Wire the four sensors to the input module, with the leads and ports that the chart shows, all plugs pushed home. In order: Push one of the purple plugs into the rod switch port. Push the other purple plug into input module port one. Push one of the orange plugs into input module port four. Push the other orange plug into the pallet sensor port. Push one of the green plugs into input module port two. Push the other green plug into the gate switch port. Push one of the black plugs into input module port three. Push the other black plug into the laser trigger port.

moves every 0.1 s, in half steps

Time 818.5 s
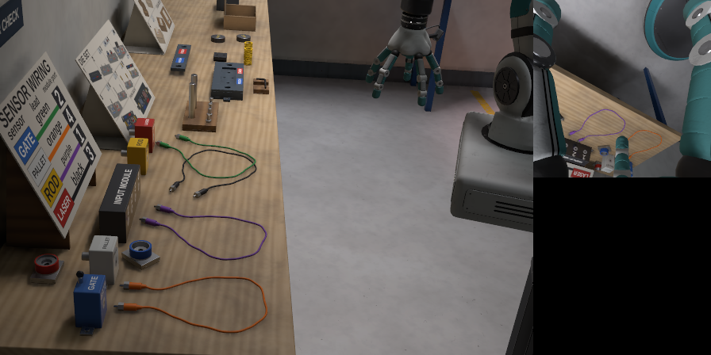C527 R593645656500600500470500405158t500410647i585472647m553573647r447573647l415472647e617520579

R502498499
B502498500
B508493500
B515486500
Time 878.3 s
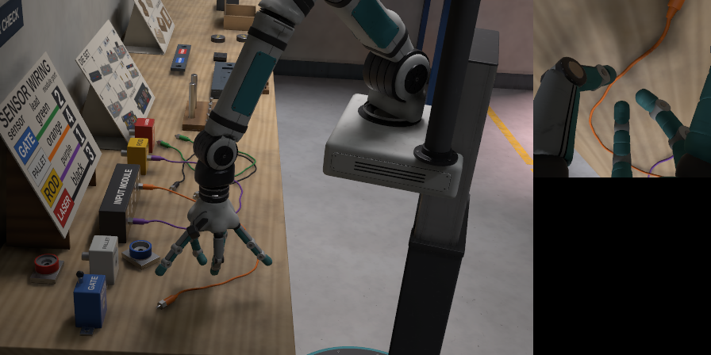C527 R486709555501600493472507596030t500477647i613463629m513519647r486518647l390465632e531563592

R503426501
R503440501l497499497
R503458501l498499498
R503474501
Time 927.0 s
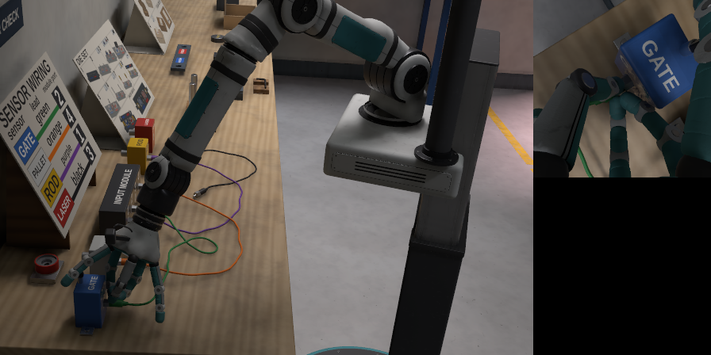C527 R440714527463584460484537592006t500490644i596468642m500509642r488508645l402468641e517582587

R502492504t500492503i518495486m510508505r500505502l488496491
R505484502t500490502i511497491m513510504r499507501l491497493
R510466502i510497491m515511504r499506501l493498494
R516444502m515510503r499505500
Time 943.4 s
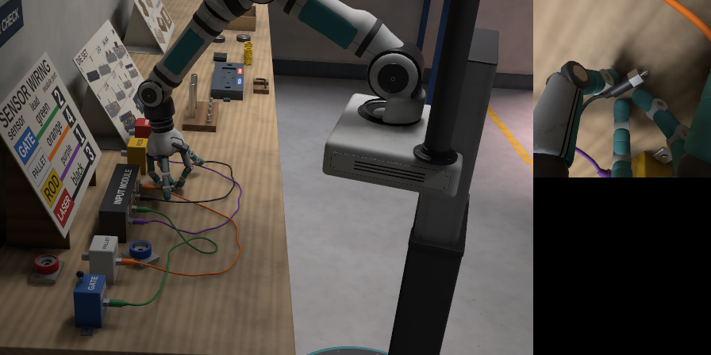C527 R455723663519598494407520530020t500482646i613463629m511514646r489514646l391465633e506584649

R504504500t500504500m498498501r502498501
Rt500504500m498498501r502498501
Rm498497501r503497501
Rt500499500m497497501r500501501
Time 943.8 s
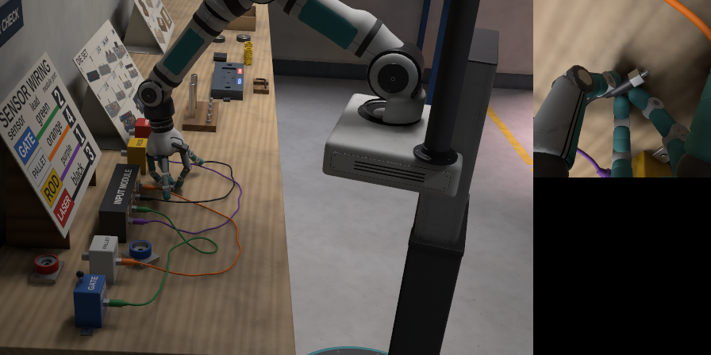C527 R454723663519598494407520530014t500484647i613463629m509511647r491511647l391465633e506584649

Rt500507497i498501502m497497498r503497498l497499497
Rt500508496i497501503m497497497r503496497l498499498
Ri496502504l499499499
Rt500507497i496501504
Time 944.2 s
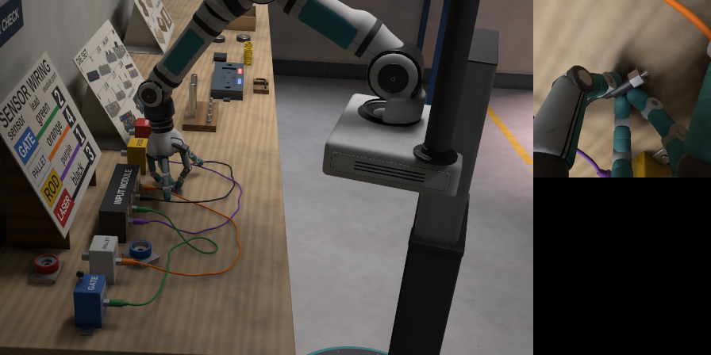C527 R455723663519598494407520530012t500485647i610464632m508511646r492511646l392465634e506584649

R504490500i497501503
R503470501l499500499
R501440502498506501500i501500499
R502416504496512500500t500505497i501500499r502496498
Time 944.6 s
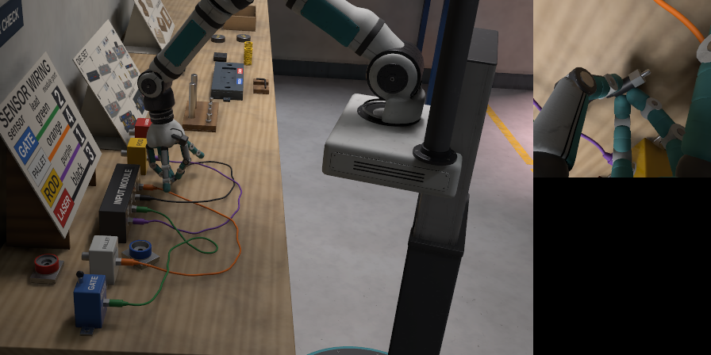C527 R454715663519598493408521533010t500487646i608465634m507511645r493511646l393465635e509580649

R504402509491522499500t500506497m498496498r503496498
R503400518487532499500i501500499r503495497l498499498
R503410542484538498500t500507496m497495497r503494496l498499499
R504428566482542499500t500507496i501499499m496494496r504493496
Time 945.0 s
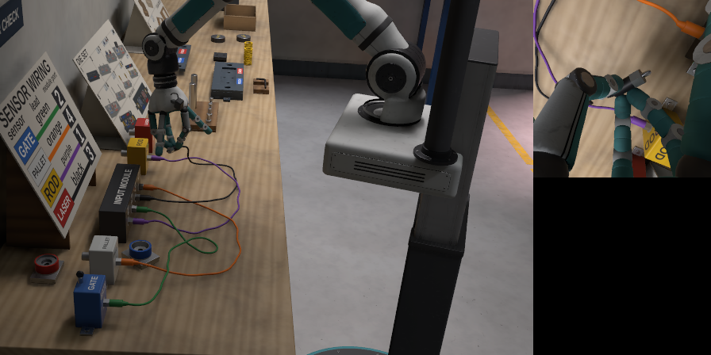C527 R455695669516596479418525551009t500488645i606466636m507511646r493511646l393465635e517570652

R504454583481544501500t500508496i501499499m496493496l499500499
R506476593480546504500t500509495m495492495r505492495l502501501
R507492595480548504500i501500499r505491494l504502503
R507498595481548506500t500510494m494491494l505502503
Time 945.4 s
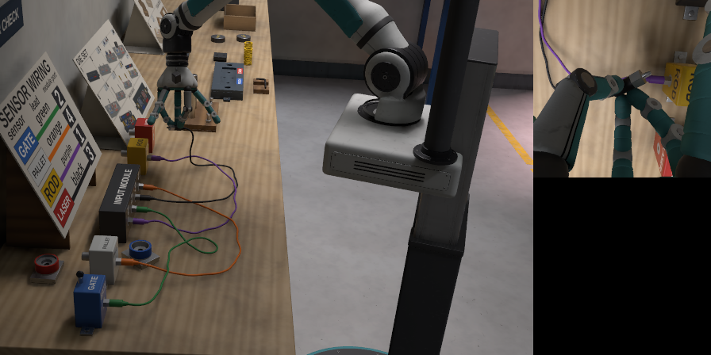C527 R455691688504592462439532572008t500489645i605466636m507511645r493511646l396466636e522572665

R505500595482546510500t500511494i501500499m494490494r506490493l504501503
R503502594485546511500
R496506595488546512500t500512493i502499499m493489493r507488492l503501502
R489512593488546512500t500512492m493488492l503501502
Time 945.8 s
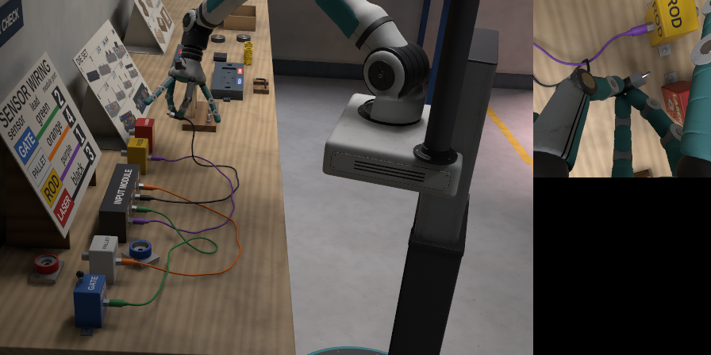C527 R454692708482587454464538585008t500490645i604466637m506511646r493511646l400467639e526578678

R479526585488544514500t500513492m492487491r508487491l503501502
R472546573491540515500t500513491i499500500r508486490
R474566546492534512500i497501502m492486490r509485490l502501501
R481578517496526510500t500514491i496502503m491485489r509485489l502501501
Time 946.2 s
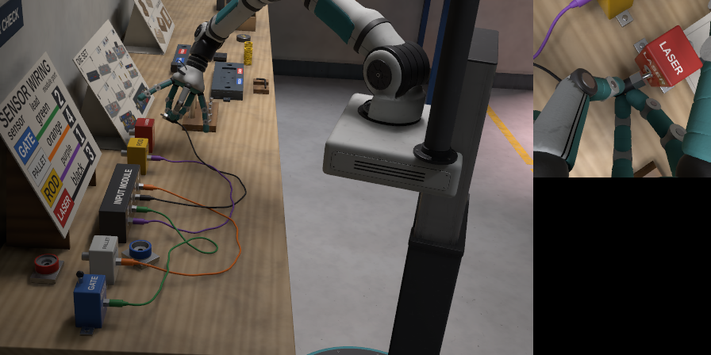C527 R447703721462581455485543589007t500490644i603466637m506511646r493511646l402468641e527590688

R487578501499516507500t500514491i495502504r510484488l502501501
R491568495t500515490i495502503m490484488l502500501
R493554494t500516490i497501502m490483487r511483487
R494542496t500516489r511483486l502501501
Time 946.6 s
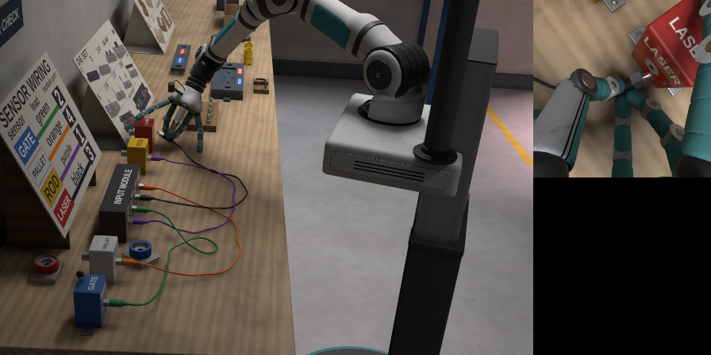C527 R445717721459580456488543590007t500490644i598468641m506511646r493511646l404469641e525600691

R497528497t500517489i497501501m489482486r512482486l502501501
R499516498
R501510497t500518488i496502502m488481485r513481484l503502502
Rt500518487i494503504m488480484r513480483
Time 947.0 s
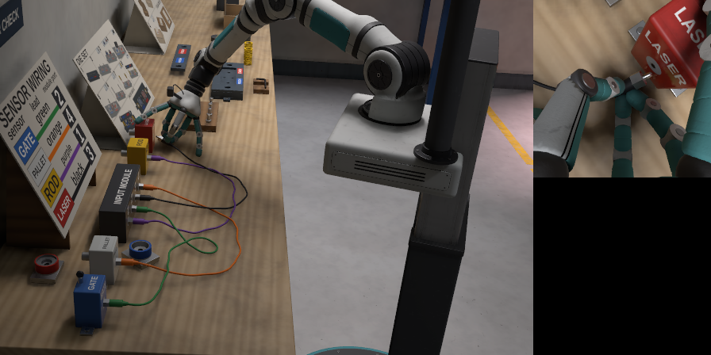C527 R445719722459580456488543589007t500491644i599467640m506511646r494511646l405466641e524604691

hold
R502508495t500519486i494504504m487479482r514479482l504504503
hold
R498510490
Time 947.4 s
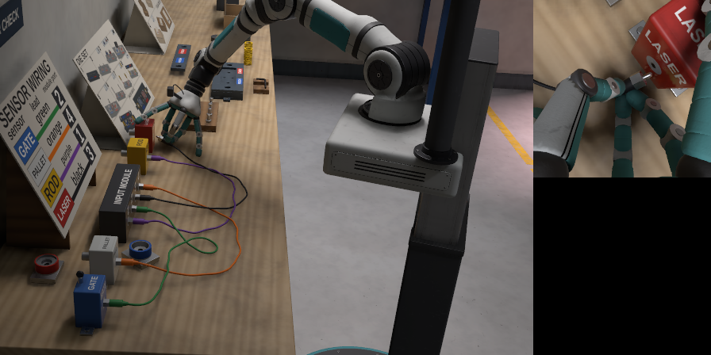C527 R445719722459580456488543589007t500491643i599466640m506511646r494511646l405466642e524604691

R495512487t500518487m487478481r514478481l505505503
R492512486
R488512488
R487512490
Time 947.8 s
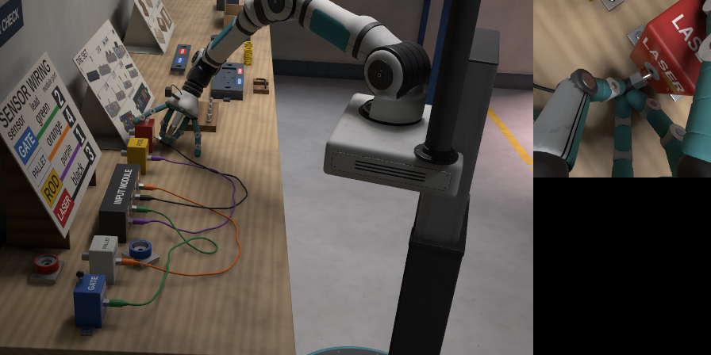C527 R443719721459580455488544589006t500491643i599466639m506511646r494511646l403466640e523605691

R488512492t500518488l506504504
R491506495t500521484m488480484r512480483l506504504
R492502497
R494494500504502500500
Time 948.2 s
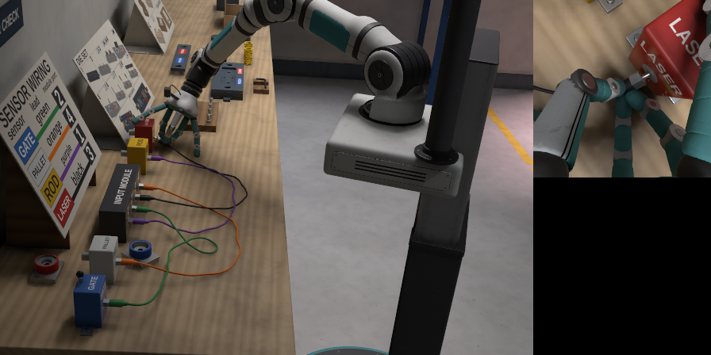C527 R443719721459580455488544589006t500492643i599466639m506511646r494511646l403466640e523605691

R496488506504500498500
R497482508503500497500t500520485r513480483l506504504
R498478510504500494500
R497478508502498495500i494504504l503502502
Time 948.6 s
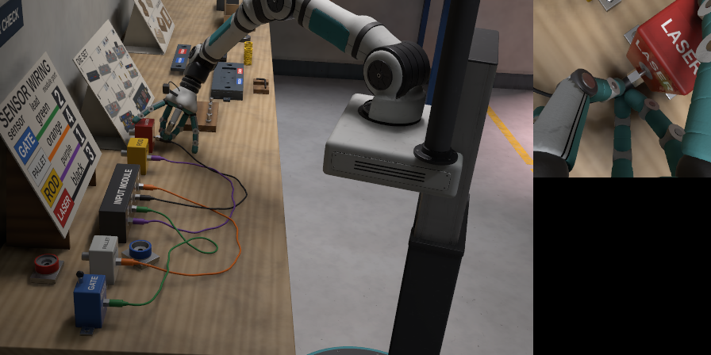C527 R443716722462582456488543590005t500491644i595469642m504510645r493510646l409470645e523604690

R498484505502498495500i494503503m490482485
R497490503
R498492501
hold
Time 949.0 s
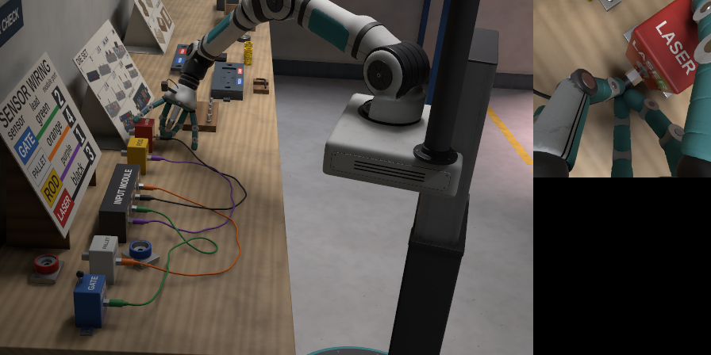C527 R443715722464583456488542590005t500491644i591470644m504510644r493510646l411471645e522604690

hold
R497494499
R494494500
R491494499
R488494498
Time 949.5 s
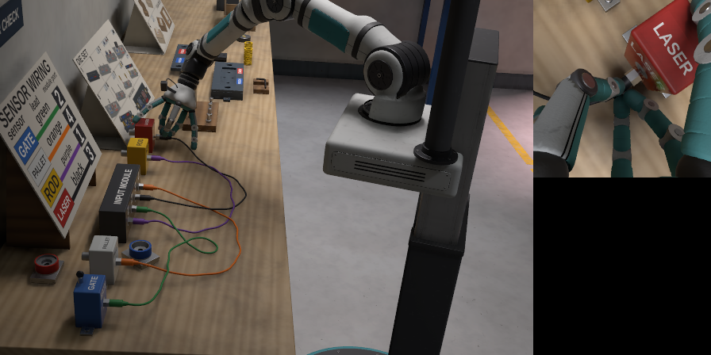C527 R442715723465583456488543590005t500491644i590471644m504509644r492510646l411471645e522604690

R487496499
R484496498
R482496499
R480496498
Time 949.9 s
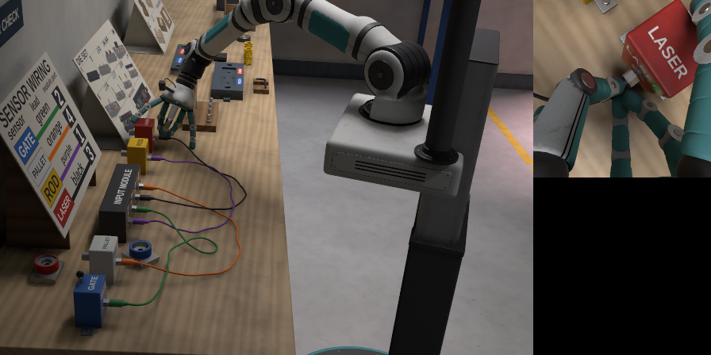C527 R441715723465583456488543590005t500490644i590471644m502509643r491509646l411471645e522606690

R482496499
hold
hold
R496498500m492484488r516483484
R500498500t500516489i505498497m496489493r512488489l494498496
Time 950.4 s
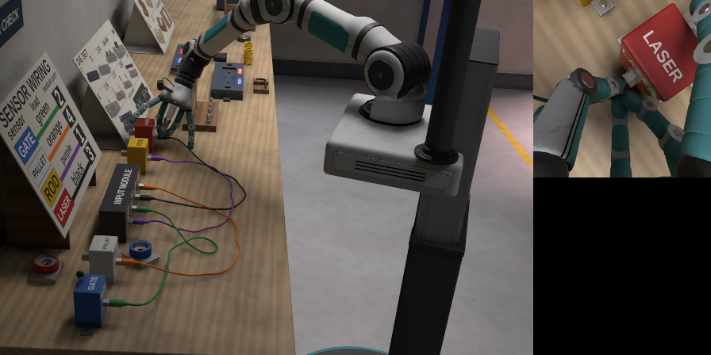C527 R440715722465583456488543590005t500490644i590471645m502509643r491508646l411471645e521606690

R503498501t500502498i513496493m503499500r504499497l487495492
R504498500t500495502i518494489m507504504r500504501l480493486
R506488500t500490502m510508504r498508501l483494488
R508476499t500485502i512496490m509511503r495510501l488496490
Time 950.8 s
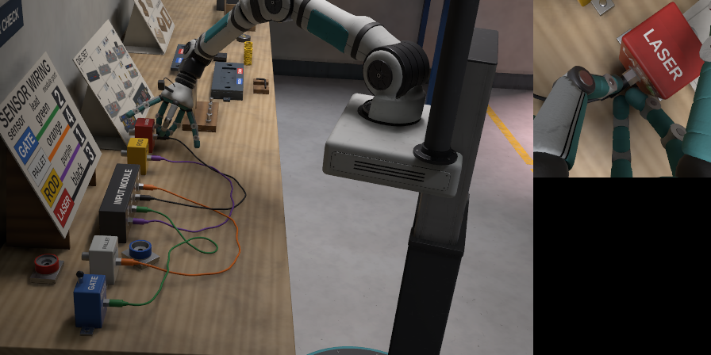C527 R440714723464583456488542590013t500485645i606466635m508511645r491512646l393465634e522604690

R516454498t500485501m508511501r493510501l494498495
R525434498t500489500m507510500r493510500
R541414500504500498500t500491500i502499498m507510500r493510500
R558406498507500495500t500491500m507510500r493510500
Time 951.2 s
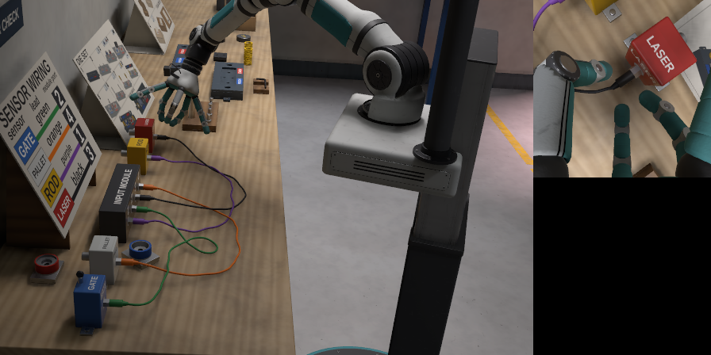C527 R446702723464583458489541590042t500470646i613463629m517523646r483523646l387463629e526592688

R575408497514502488500t500492500
R587418496525504481500
R594426496529504477500t500498500
R594432496527504478500r499501500
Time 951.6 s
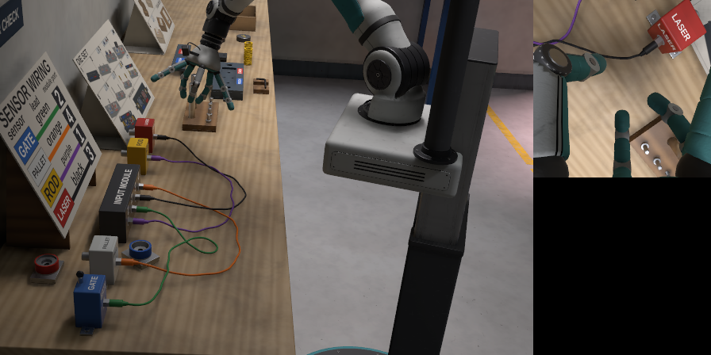C527 R463684723473592472495528596059t500462646i613463629m522530646r478530646l387463629e537568678

R582442498523502482500
R566454498518502486500
R545470499511502491500
R528480499504500494500
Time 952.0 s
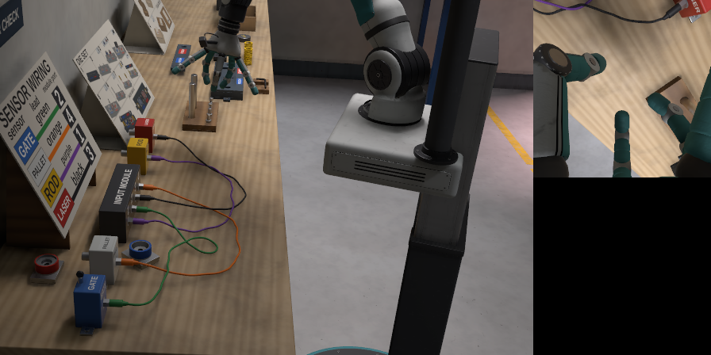C527 R478675723481597486499515599060t500462646i613463629m522530646r478531646l387463629e545556669

R515490500
R506496500501500497500
hold
hold
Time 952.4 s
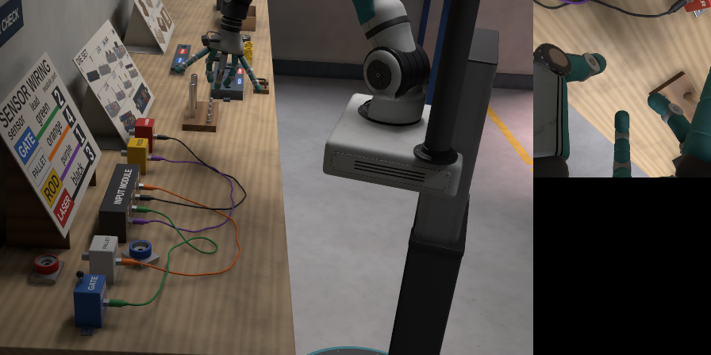C527 R479674723483598486499514599060t500462646i613463629m522530646r478531646l387463629e546555668

hold
hold
hold
hold
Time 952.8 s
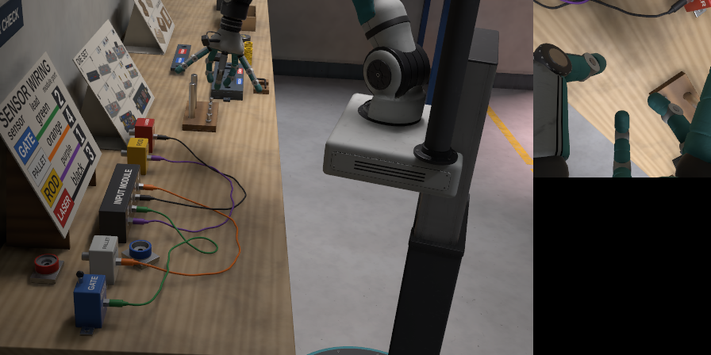C527 R479674723483598486499514599060t500462646i613463629m522530646r478531646l387463629e546555668

hold
hold
hold
hold
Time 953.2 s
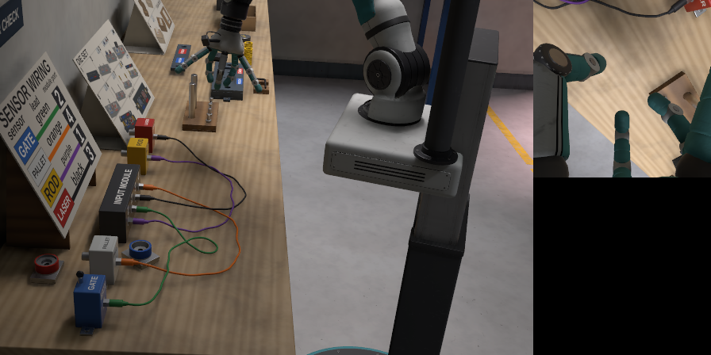C527 R479674723483598486499514599060t500462646i613463629m522530646r478531646l387463629e546555668

done
